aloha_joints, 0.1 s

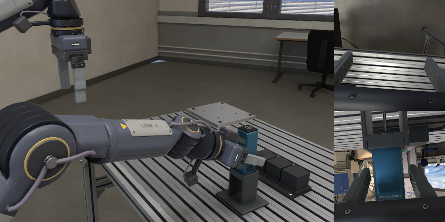R joints -25 51 -16 62 -65 17 64, 790 -83 122, 91 0 -42, 0 100 0, 58. L joints -32 24 1 51 -19 115 27, 432 111 291, 0 0 -100, 0 100 0, 110. Torso joints 347. Camera 251 -601 494, 48 81 -34, 86 -51 0
[-0.565, 0.421, 0.017, 0.890, -0.330, 2.007, 0.467, 1.00, -0.440, 0.892, -0.286, 1.073, -1.132, 0.305, 1.109, 0.52, 0.347]

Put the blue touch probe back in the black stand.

[-0.565, 0.421, 0.017, 0.890, -0.330, 2.006, 0.467, 1.00, -0.473, 0.861, -0.318, 1.124, -1.148, 0.297, 1.144, 0.75, 0.347]
